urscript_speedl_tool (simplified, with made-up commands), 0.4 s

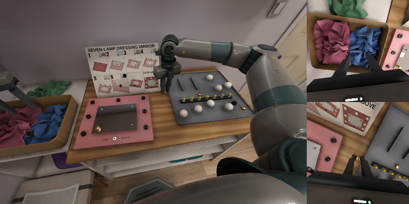R 68 477 496, 0 100 0, 92 0 39, 23. L -570 413 314, 0 100 0, 90 0 43, 60. Base. Head -19 49. Camera 569, 0 76 65, 100 0 0

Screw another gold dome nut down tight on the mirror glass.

right: speedl(in_tool([0.042, -0.226, 0.000, 0.01, 0.00, -0.59]), a=5)
right: rq_move(255)
left: speedl(in_tool([0.000, -0.001, 0.000, 0.00, 0.00, 0.00]), a=5)
left: rq_move(136)
set_base([0.000, 0.000, 0.000])
set_head([0.00, 0.00])
